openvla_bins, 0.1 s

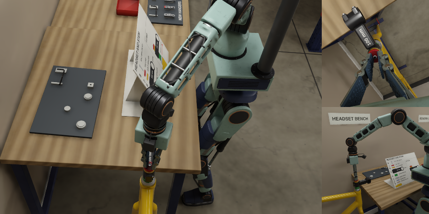R -33 173 1143, -8 66 74, 96 26 -12, 14. Base. Camera 1167, 8 -66 -75

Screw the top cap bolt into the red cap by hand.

128 128 128 128 128 128 42 128 128 128
